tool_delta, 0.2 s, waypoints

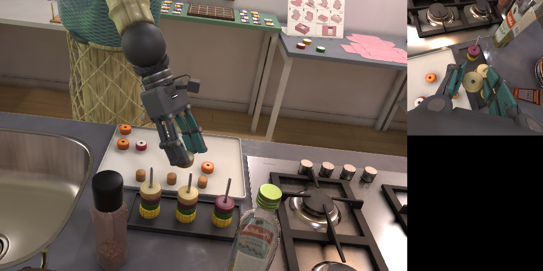R 14 439 578, 45 82 -34, -60 -1 -80, 45. Base. Camera 592, 6 56 82, 99 -11 0

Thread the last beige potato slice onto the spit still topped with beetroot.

R545492509500500500499 B500500500
